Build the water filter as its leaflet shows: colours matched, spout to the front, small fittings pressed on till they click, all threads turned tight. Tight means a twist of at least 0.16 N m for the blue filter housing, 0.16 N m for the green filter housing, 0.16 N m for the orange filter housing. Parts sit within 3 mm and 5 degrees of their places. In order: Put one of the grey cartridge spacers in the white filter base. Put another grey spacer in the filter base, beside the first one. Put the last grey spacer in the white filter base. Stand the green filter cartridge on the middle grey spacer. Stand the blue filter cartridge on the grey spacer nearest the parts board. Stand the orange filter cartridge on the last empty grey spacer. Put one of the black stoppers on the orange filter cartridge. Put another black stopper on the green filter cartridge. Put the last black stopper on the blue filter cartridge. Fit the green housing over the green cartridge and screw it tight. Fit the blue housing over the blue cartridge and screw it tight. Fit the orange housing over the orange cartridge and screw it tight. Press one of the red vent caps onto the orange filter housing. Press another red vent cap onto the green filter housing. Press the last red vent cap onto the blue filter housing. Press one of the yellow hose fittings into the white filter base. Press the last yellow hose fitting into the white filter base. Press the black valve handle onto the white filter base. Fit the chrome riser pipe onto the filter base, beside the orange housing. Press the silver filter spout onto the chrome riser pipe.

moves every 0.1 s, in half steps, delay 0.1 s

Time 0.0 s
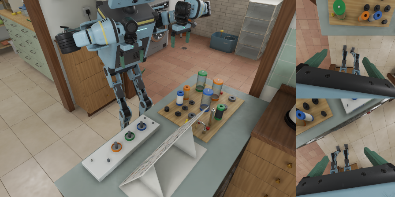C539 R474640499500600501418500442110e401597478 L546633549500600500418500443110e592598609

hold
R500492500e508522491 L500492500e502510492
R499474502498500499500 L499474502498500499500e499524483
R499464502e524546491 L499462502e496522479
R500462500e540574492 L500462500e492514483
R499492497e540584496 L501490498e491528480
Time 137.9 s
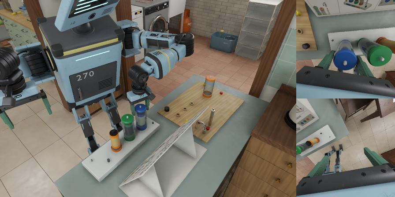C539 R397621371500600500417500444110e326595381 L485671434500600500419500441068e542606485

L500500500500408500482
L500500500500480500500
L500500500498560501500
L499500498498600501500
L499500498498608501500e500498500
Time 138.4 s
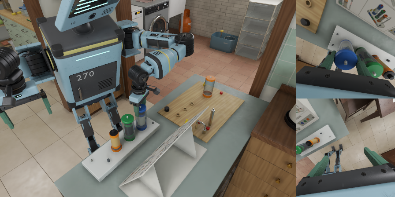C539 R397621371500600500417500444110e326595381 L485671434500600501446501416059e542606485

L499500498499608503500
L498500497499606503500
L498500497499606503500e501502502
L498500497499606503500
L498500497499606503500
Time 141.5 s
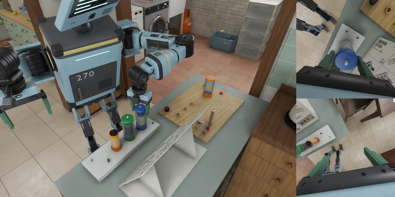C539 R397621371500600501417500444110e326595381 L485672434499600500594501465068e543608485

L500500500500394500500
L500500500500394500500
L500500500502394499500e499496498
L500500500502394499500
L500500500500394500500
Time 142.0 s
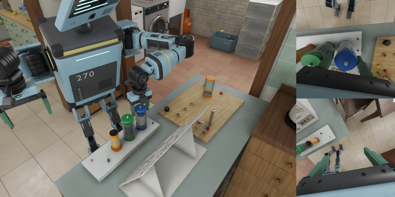C539 R397621371500600500417500444110e326595381 L485672434499600500581500558068e543608485

L500502500500394500500e500498500
L500500500502392499500
L500498500502394499500
L500500500500394500500
L500500500500394500500e497496499
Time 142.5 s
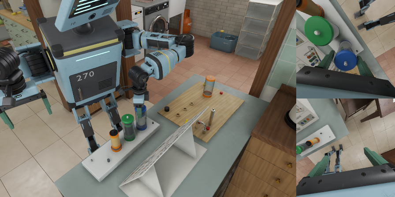C539 R397621371500600500417500444110e326595381 L485672433499600501496499600068e542607485

L500500500502394499500
L500500500502394499500
L500502500500394500500e500500500
L502500499500394500500
L500500500500394500500
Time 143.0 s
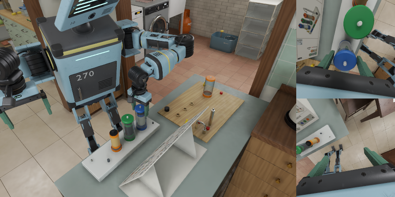C539 R397621371500600501417500444110e326595381 L485672433500600500415499553068e542607485

L500500500500394500500e500498500
L500498500500392500500
L500500500502392499500
L501500502502394499500e499496498
L500500500500394500500
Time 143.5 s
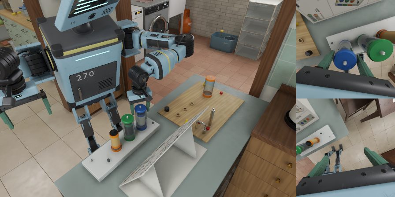C539 R397621371500600500417500444110e326595381 L485672433500600500409500458068e542607485

L500500500500394500500
L500500500500408500482e500498500
L500500500500480500500
L500500500500560500500
L499500498498600501500
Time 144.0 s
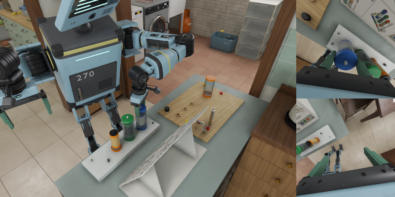C539 R397621371500600500417500444110e326595381 L485672434500600501460500408059e542606485

L499500498498608501500e500498500
L499500498498608501500
L499500498499606503500
L497500499499606503500e502500503
L497500499499606503500
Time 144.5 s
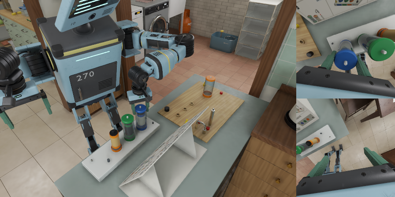C539 R397621371500600500417500444110e326595381 L486672434500600501402500480058e542607485

L497500499499606503500
L497500499499606503500
L497500499499608503500e497500499
L497500499499608503500
L497500499501606502500
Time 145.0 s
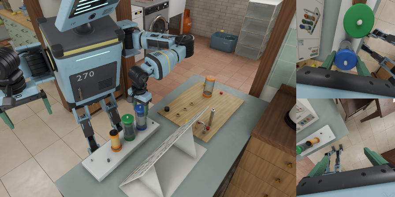C539 R397621371500600500417500444110e326595381 L486672434501600500429501570058e542607485

L497500499501606502500
L497500499501606502500e500498500
L497500499501606502500
L497500499501606502500
L497500499501608502500
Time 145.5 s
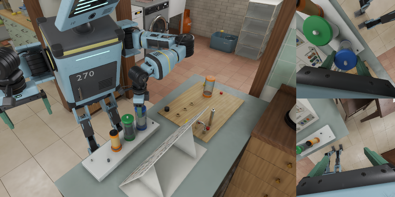C539 R397621371500600500417500444110e326595381 L486672434500600499518501598058e543607485

L497500499503608501500e502498499
L497500499503606501500
L497500499503606501500
L497500499503606501500e498498497
L497500499503606501500
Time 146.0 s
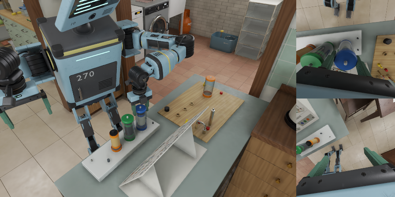C539 R397621371500600500417500444110e326595381 L486672433500600499592501539058e543608486

L497500499502606499500
L497500499500608500500e499498498
L497500499500600500510
L497500499500562500500
L500500500500522500500
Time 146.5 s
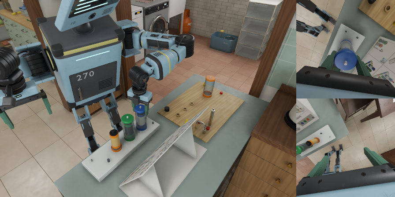C539 R397621371500600500417500444110e326595381 L485672433499600500585501447063e543608485

L503500501500504500500
hold
hold
hold
L500500500502454499500
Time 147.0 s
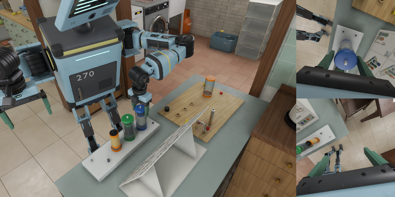C539 R397621371500600500417500444110e326595381 L485672433499600500579501438068e543608486

L500500500502410499500e499498498
L500500500500392500500
L500500500500390500500
L498502501500388500500e499498498
L499500498500388500500
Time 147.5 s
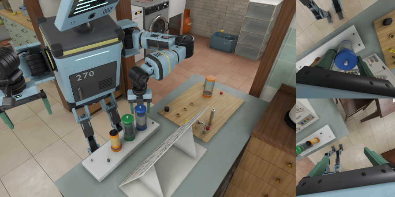C539 R397621371500600500417500444110e326595381 L485673434499600500599501517068e543608486

L500500500502390499500
L500500500502390499500e499498498
L500500500500390500500
L500500500500390500500
L500500500502390499500e502498499
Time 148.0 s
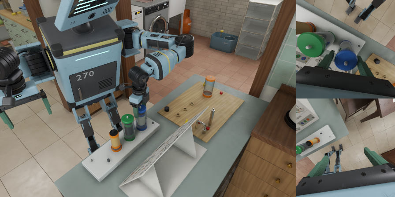C539 R397621371500600500417500444110e326595381 L485672433499600500538500593068e542608485

L500500500502390499500
L500500500500388500500e500496500
L500500500500388500500
L500500500500390500500
L500500500502390499500e499498498
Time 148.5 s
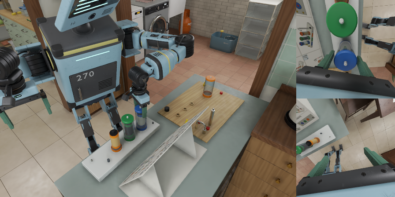C539 R397621371500600500417500444110e326595381 L485673433499600500440500580068e543608485

L500500500502390499500
L500500500500390500500
L500500500500390500500e501498502
L500500500500390500500
L500500500500390500500
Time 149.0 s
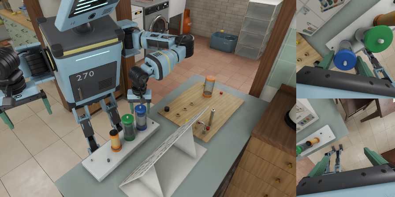C539 R397621371500600500417500444110e326595381 L485672433500600500400500492068e542608485

L500500500500390500500e500496500
L500500500500388500500
L500500500500390500500
L500500500500390500500e500498500
L500500500500390500500
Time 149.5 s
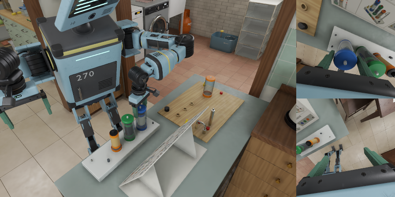C539 R397621371500600500417500444110e326595381 L485673433500600500455500411068e542608485

L500500500500390500500
L500500500501396502500e500498500
L500500500500434500500
L500500500500476500500
hold
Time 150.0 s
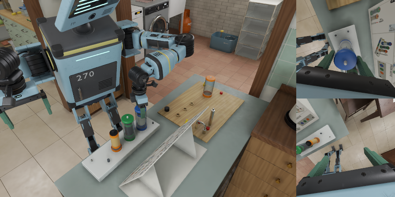C539 R397621371500600500417500444110e326595381 L485673433500600500533500405068e542607485

L500500500500500500482
hold
hold
hold
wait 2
L500500500500544500500
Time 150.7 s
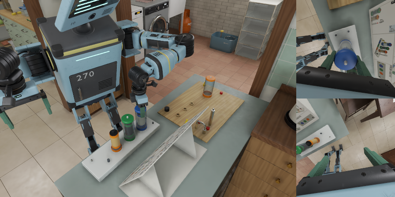C539 R397621371500600500417500444110e326595381 L485673433499600500533500406059e542607485

L500500500500586500500
L500500500500604500500
L500500500500604500500e499498498
L499500498500604500500
L499500498500604500500
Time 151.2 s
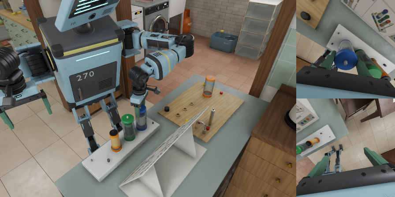C539 R397621371500600500417500444110e326595381 L485673434500600500456500410059e542607485

L499500498500606500500e500498500
L499500498498606501500
L499500498498606501500
L498500497498604501500e500500500
L498500497499604503500
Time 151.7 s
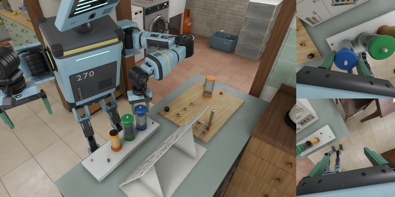C539 R397621371500600500417500444110e326595381 L486673434500600500401500486059e542608485

L498500497499606503500
L498500497499606503500e500500500
L496500498499604503500
L496500498499604503500
L496500498501602502500
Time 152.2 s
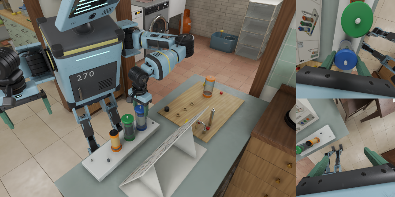C539 R397621371500600500417500444110e326595381 L486673434500600500432500573059e543607485

L496500498501586502500e499498498
L496500498501566502500
L494500499501556502500
L494500499501554502500
L494500499501554502500
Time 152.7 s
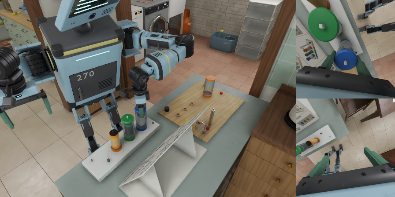C539 R398621371500600500417500444110e326595381 L486673434500600500493500600059e543608485

L494500499501554502500
L496500501501554502500e499496498
L496500501501554502500
L496500501501554502500
L496500501501552502500
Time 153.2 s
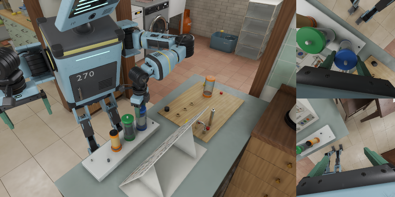C539 R397621371500600500417500444110e326595381 L486673433500600500541500591059e543608485

L500500500500494500500
hold
hold
hold
hold
L500500500500498500512
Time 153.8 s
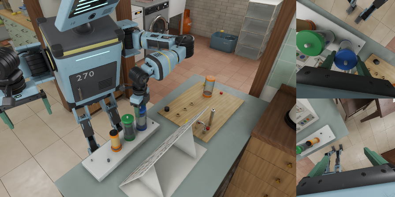C539 R397621371500600500417500444110e326595381 L486673433500600500544500590059e543608486

hold
hold
L500500500
L500496500
L500476500
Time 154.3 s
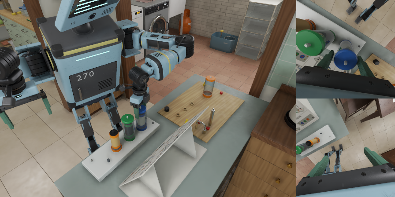C539 R397621371500600500417500444110e326595381 L486673433500600500543500590071e543608486

L500448500
L505422504500496500500e501452512
L511408509500488500511
L532414522500476500500
L555436538500468500500
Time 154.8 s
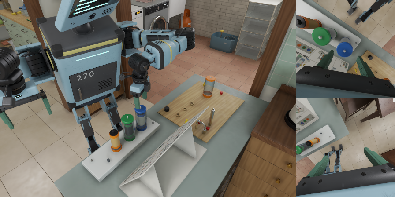C539 R397621371500600500417500444110e326595381 L487655435500600499538501593079e543600488

L570462550500464500500
L575482554500462500500
L575496554502462499500e523506591
L575504554503464501500e516510588
L573508552500464500500e510516587
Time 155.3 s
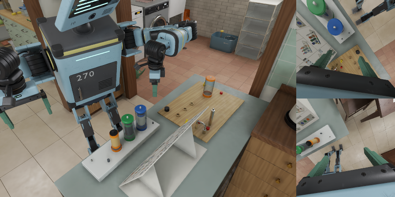C539 R397621371500600500417500444110e326595381 L506648448500600499505501600082e550597510

L575512554500462500500e506520588
L575510554500462500500e500516587
L575510554502464499500
L575508551502464499500
L575510551500462500500
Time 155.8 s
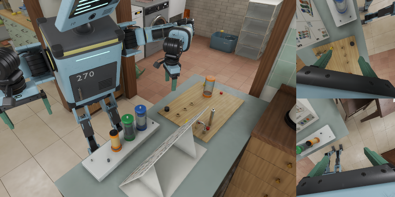C539 R397621371500600501417500444110e326595381 L527651462500600500471500596082e551602534

L575510554500462500500
L575510554502464499500
L576510552502464499500
L575510551500464500500
L575510554500462500500
